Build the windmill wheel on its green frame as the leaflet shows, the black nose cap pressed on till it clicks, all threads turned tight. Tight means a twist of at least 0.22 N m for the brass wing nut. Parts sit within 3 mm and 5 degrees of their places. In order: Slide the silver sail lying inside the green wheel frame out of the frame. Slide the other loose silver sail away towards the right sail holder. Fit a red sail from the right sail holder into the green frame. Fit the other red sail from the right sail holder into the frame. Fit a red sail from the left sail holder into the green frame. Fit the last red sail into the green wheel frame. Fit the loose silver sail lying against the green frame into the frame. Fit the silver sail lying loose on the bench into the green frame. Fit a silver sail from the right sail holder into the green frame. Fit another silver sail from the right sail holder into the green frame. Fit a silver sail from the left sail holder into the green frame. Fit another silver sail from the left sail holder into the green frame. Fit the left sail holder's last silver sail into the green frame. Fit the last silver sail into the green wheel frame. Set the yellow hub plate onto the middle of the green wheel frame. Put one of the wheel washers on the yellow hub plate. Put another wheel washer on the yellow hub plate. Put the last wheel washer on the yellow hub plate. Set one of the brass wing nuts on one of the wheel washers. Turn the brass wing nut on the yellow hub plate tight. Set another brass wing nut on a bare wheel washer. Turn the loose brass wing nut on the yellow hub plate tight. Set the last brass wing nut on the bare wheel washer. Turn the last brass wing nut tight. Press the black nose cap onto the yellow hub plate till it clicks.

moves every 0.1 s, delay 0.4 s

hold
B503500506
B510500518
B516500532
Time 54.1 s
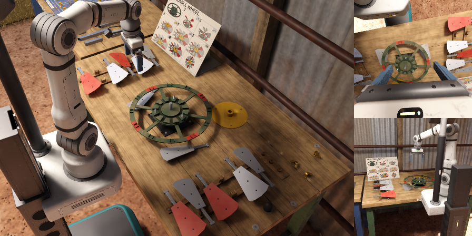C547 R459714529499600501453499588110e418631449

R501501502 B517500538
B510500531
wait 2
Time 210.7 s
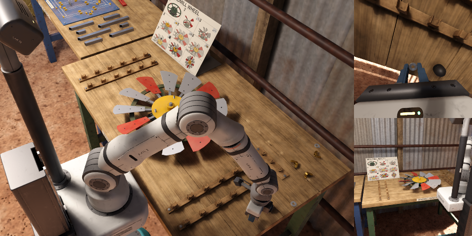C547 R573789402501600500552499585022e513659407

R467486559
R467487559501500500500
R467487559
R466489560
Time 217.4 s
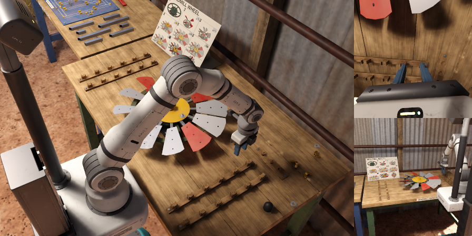C547 R571776462499600501575500566036e505656436

R553509454499507499500
R550512456500507500500
R545515460500506500500
R535518469500505499500
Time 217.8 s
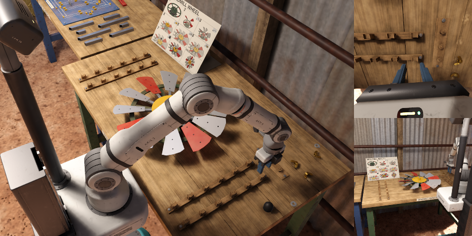C547 R592778443499600501581500558036e518666427

R524520479
R513518489500502499500
R505514496
R501507500
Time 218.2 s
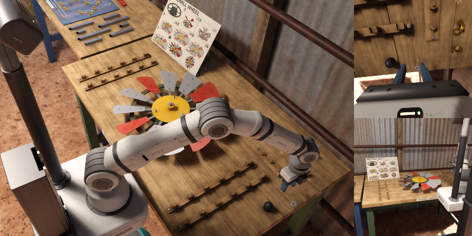C547 R611783424499600501586500550036e530681418

hold
hold
hold
hold
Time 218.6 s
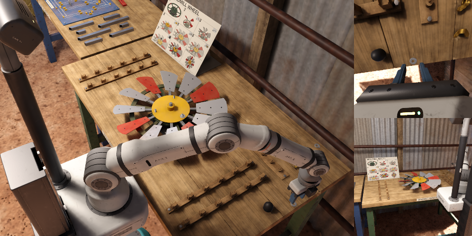C547 R618790418500600501588500547036e535690415

R500503500
R500507500
R500514500
R500517500499500500500
R500517500
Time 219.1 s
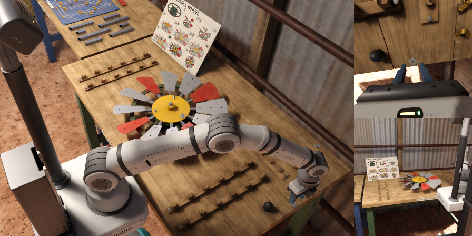C547 R618791419500600501588499548036e535690415

R500514500
R500508500
R500504500
R500502500
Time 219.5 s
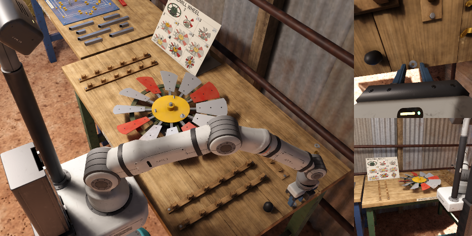C547 R618796418500600500588500547036e536693416

hold
hold
R499502500500500500464
hold
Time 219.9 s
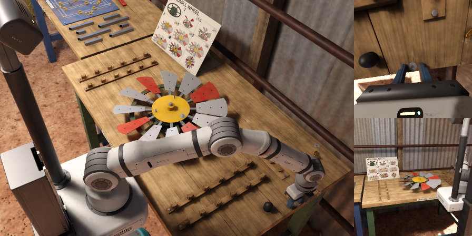C547 R618799419500600500588500547036e537695416

hold
R500502500
hold
hold
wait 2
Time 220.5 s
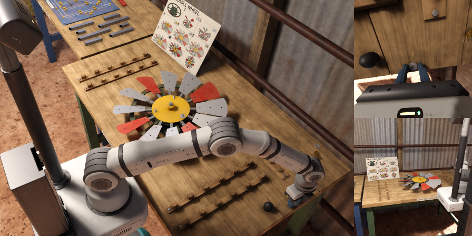C547 R618799418500600500588499547023e537695416

R500498500
R499494501
R496487505
R490481510
R480479521
R471480531
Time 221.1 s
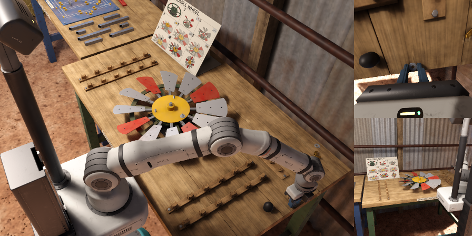C547 R618799418500600500588500547022e537695416

R461483541
R456486547
R452489550
R452489551
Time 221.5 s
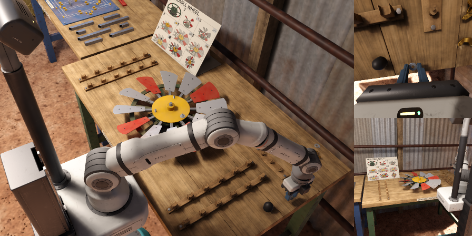C547 R613792424501600500588499547022e533688418

R452489551
R452490551
R452490551
R452490551
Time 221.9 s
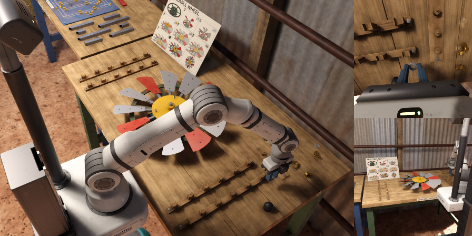C547 R596787443501600500588499547022e524673427

R452490550
R452491550
R452491551
R452491551
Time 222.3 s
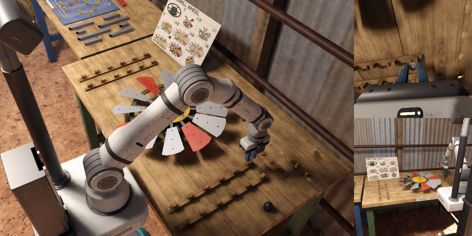C547 R577783464501600500588500547022e512664438

R452491551
R452492551
R452492551
R452492551
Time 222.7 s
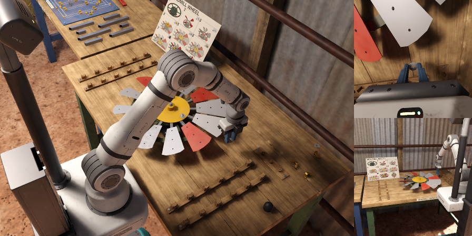C547 R558779485500600500588500547022e501658447

R452492551
R452492551
R452493551
R453494550
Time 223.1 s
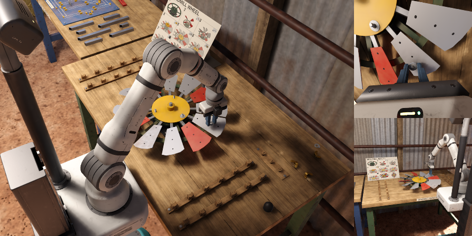C547 R539776506500600500588500547022e490655456

R454496549
R457498546
R464503538
R473506529
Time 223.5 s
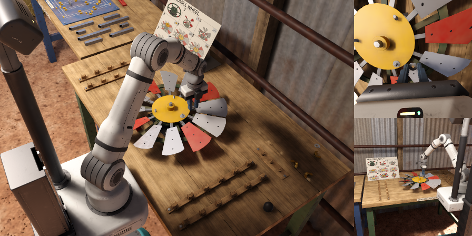C547 R520773527500600500588500547022e480655465

R484509517
R492508508
R498505502
R500502500
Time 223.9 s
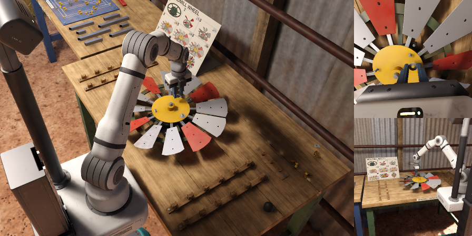C547 R504773544500600499588500547022e472659475

hold
hold
hold
R501500499
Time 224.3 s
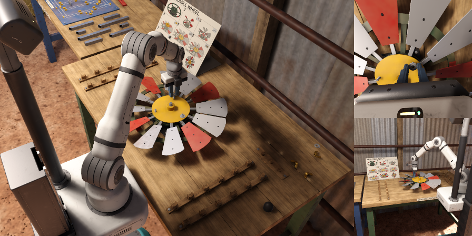C547 R501775547500600500588500547022e471662478

R501501499
R501504500
R500505500
R500506500
R500509500
R500509499500500500500
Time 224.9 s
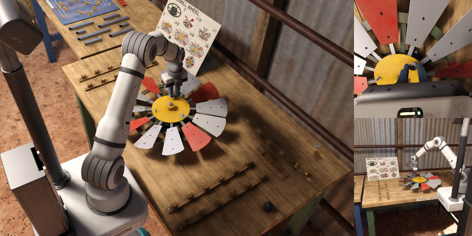C547 R501776547500600500588500547022e471662478

R500507499
hold
hold
hold
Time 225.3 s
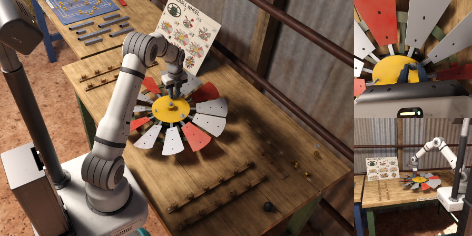C547 R501779547500600500588500547022e472663479

R500501499500500500514
hold
hold
hold
hold
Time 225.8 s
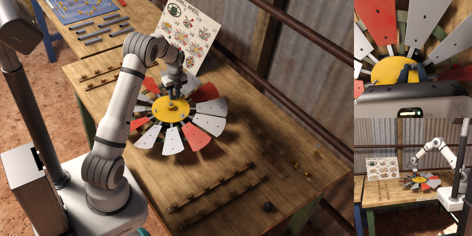C547 R501780547500600500588500547022e472664480

hold
hold
hold
hold
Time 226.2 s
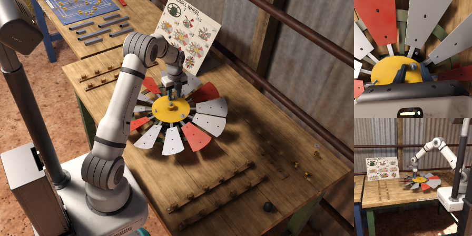C547 R501780547500600500588500547036e472664480

hold
R500501501
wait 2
R500496501
R501490500
R507483500501502500500
R516480498503504500500
R532482498505507500500
R546487497507510500500
R560495495509513500500
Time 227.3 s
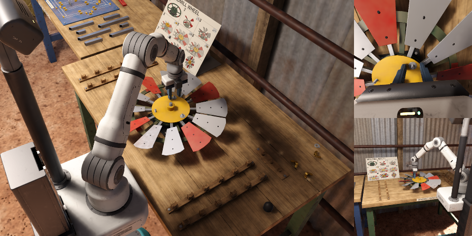C547 R501778547500600500588500547036e472663479

R567501494510515500500
R571504492511517500500
R572505491511517499500
R572506488512518499500
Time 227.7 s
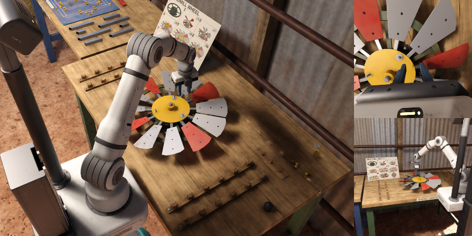C547 R515771546500600508593497537036e476661475

R572507487512518498500
R572506485512518498500
R571506483511519497500
R570507480512520497500
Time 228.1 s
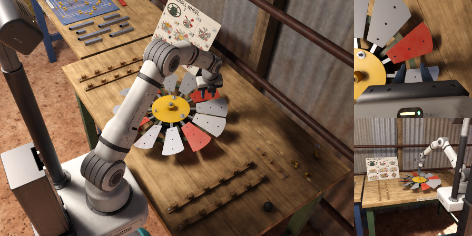C547 R544773542504597522599493514036e489664470

R570507478512520497500
R570507476512521496500
R569508474512521495500
R567508471512522495500
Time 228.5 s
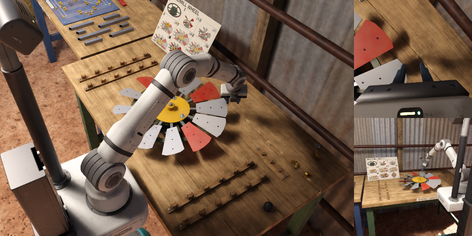C547 R573776535514593535599490487036e502671465

R566508467512522495500
R565508464512523494500
R564509462511523494500
R562509459511524493500
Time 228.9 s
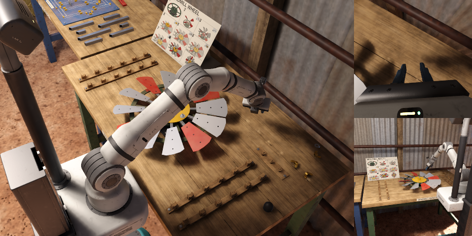C547 R600779525530585544590490458036e514678458

R560510457511524493500
R557511457510523493500
R553513460509521494500
R545515470507517495500
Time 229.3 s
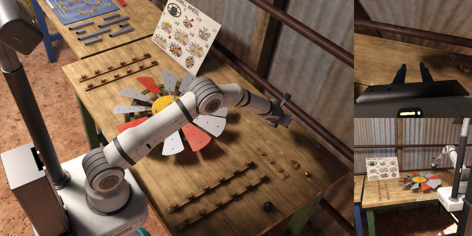C547 R626782510550575544572493431036e524688452

R536515482505512496500
R525511494503507497500
R515508501
R507504503
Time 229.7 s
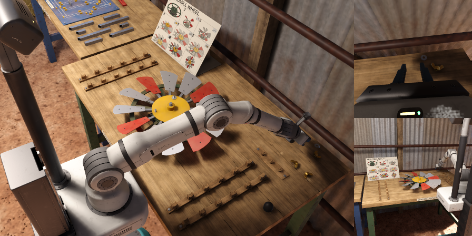C547 R648787492568564535547498412036e532700445

hold
hold
hold
hold
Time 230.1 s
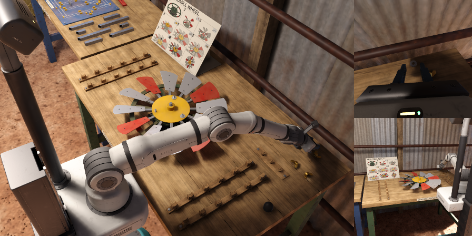C547 R657792489573561532540501408036e536712444

hold
hold
R499499500
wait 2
R500499500
hold
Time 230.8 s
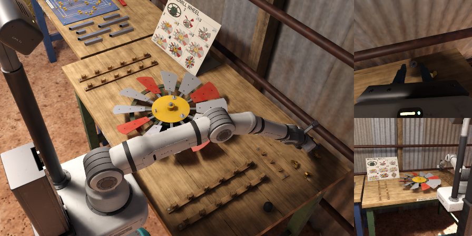C547 R657792489573561531540500408036e536713444

hold
R503500501
R508502502
R513506504
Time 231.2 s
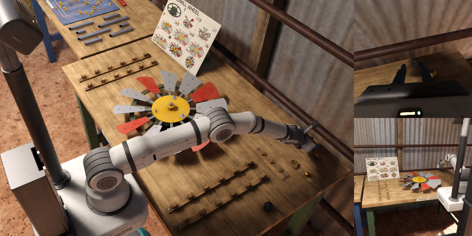C547 R657792489573561531539500408036e536713444

R515509505
R512511505
R508511504
R505507502
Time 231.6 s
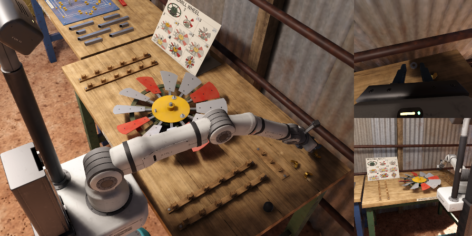C547 R659792490573561531540500408036e536715444

R503504501
R501501500
hold
hold
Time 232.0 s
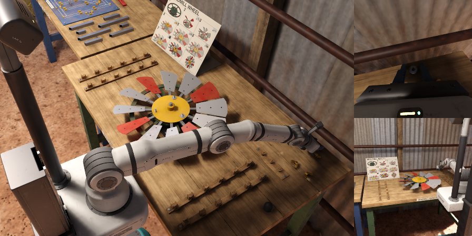C547 R663797491572561531539500408036e537729445

R500501500499500500464
hold
R500501500500500500500
hold
hold
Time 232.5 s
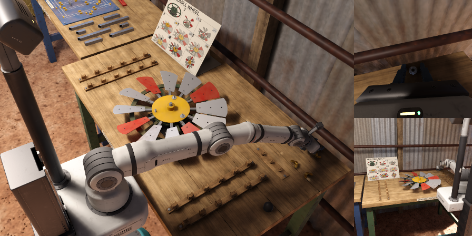C547 R664797491573561531539500408036e537732445

hold
hold
hold
R498498499
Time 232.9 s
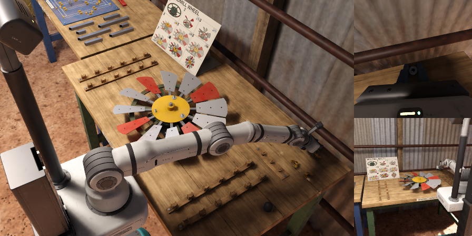C547 R664797492573561531539500408023e537732445

R496493499
R489485500498498501500
R480477501496495502500
R466472504493490504500
R453470506491486506500
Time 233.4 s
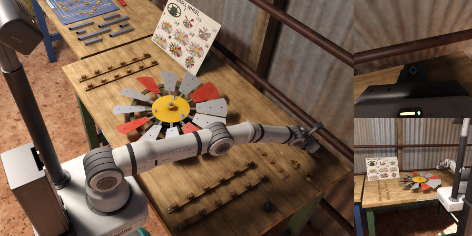C547 R664797491573561531539500408022e537731445

R441472510489481508500
R433474512487478509500
R428478513487475510500
R426481513487473510500
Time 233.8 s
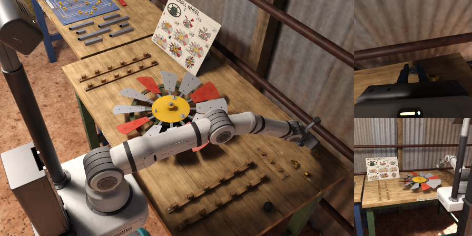C547 R657789492569564533545496411022e536713445

R425484513488472509500
R425486513490471509500
R424487514492471509500
R424488513493470509500
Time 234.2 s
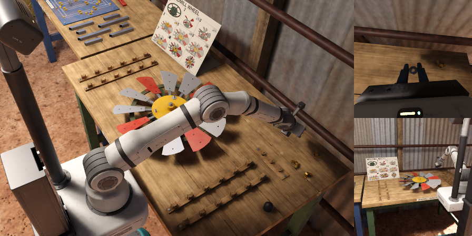C547 R632779497552577538569489428022e526687445

R424489513494469509500
R424489513496468509500
R424490513498469509500
R424491513499469509500
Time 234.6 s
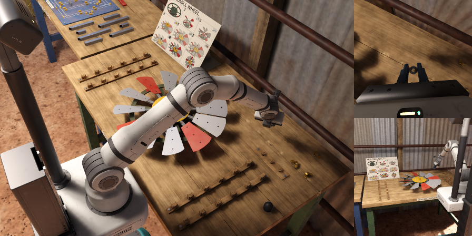C547 R602773503527587542592491461022e516671446

R423492512501469509500
R423492512503468509500
R423493512505469509500
R424494512506470509500
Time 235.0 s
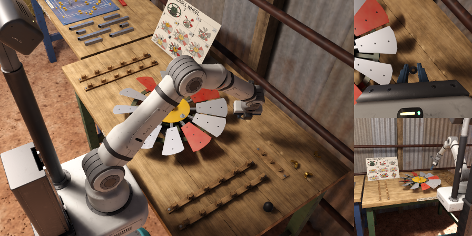C547 R572769509499590543600500503022e506662447

R424496512507470510500
R424496512509471510500
R424499512511472510500
R424501512512473511500
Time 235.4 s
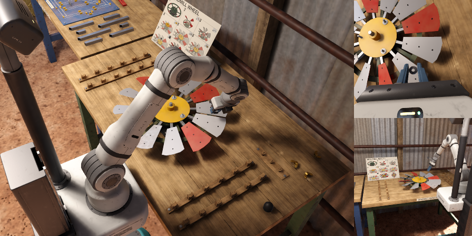C547 R542766514472587540590509544022e498656450

R427507511513475511500
R432511511513477511500
R444515509511481509500
R458517507509486507500
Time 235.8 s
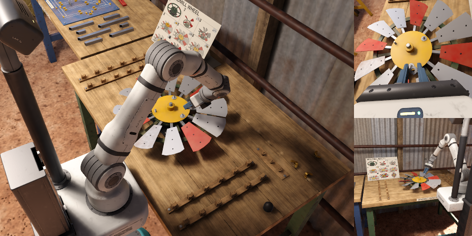C547 R512764519448578534564510576022e491655455

R475516504505492504500
R488512501503496502500
R496506500
hold
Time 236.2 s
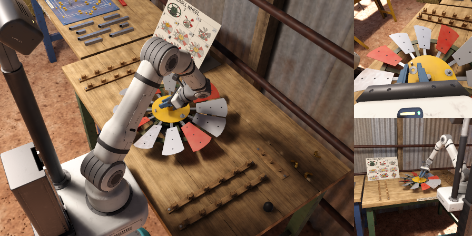C547 R485768524429565527537502593022e488658464

hold
hold
R501501501
R501502501
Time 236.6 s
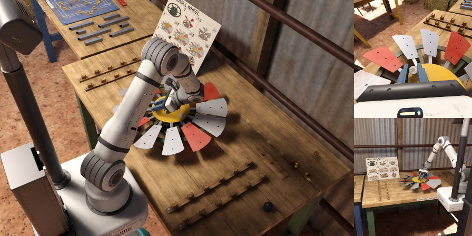C547 R478773525424561524529498596022e488662468

R501504501
R500505500
R500507500
R499508500
R499507500
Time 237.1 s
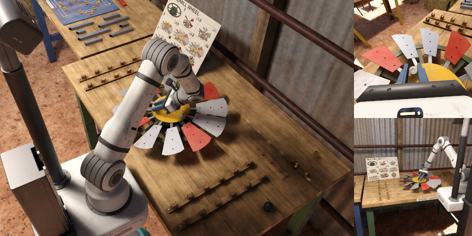C547 R478774526424561524529498596022e488663469

R500506500
R500504500
hold
hold
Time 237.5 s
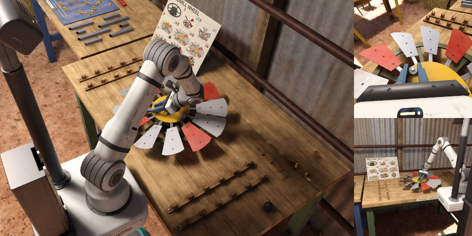C547 R478777526424561524529499596022e489664470

R500500500499500500514
hold
hold
hold
hold
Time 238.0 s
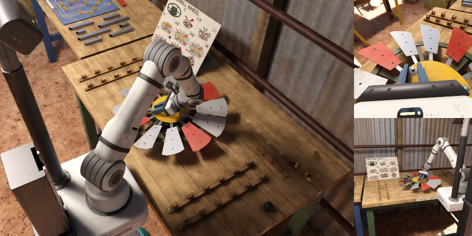C547 R478778526424561524530498596022e490665471

hold
hold
hold
hold
hold
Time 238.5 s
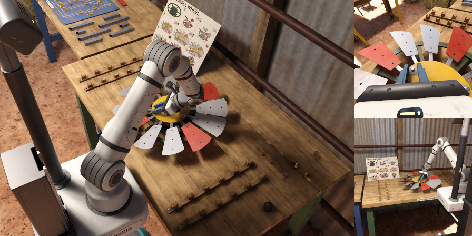C547 R478778526424561524529499596027e490665471

R500495500500500500516
R501490499
R507482497501500498500
R516477493502499495500
R531477487504499490500
R545481482505499486500
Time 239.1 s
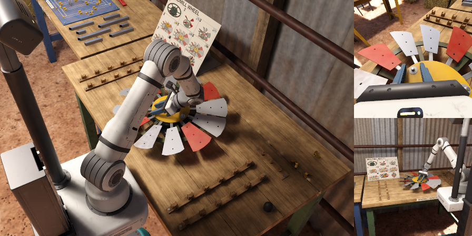C547 R479777526424561524529499596036e489665471

R558489477506498482500
R567495474506497480500
R571501472506497478500
R572503471505497478500
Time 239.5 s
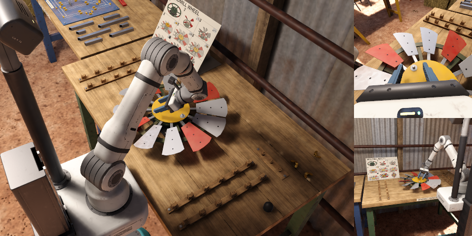C547 R485770523429565525528495596052e488659464

R572505471504496477500
R572506471503495477500
R572507471502495477500
R573507471502495477500
